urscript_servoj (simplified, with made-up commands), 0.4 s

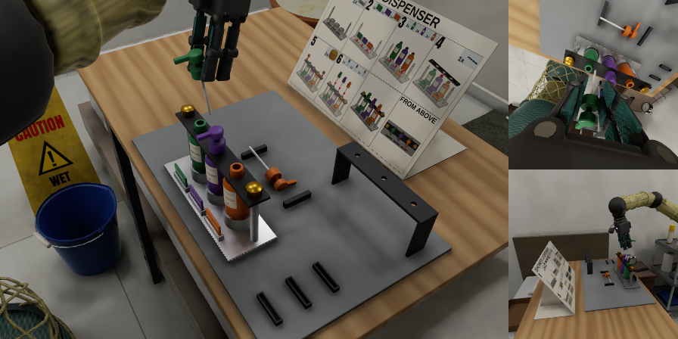R joints 124 22 68 85 -49 -101 -143, 721 -38 267, -28 -13 -95, 33 -94 4, 28. Torso joints 516. Camera 592 -684 653, 22 69 -69, 95 -30 0
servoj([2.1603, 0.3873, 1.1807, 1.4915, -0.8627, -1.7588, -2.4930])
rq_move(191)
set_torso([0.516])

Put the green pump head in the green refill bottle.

servoj([2.1205, 0.3318, 1.1902, 1.4415, -0.8189, -1.8567, -2.6127])
rq_move(255)
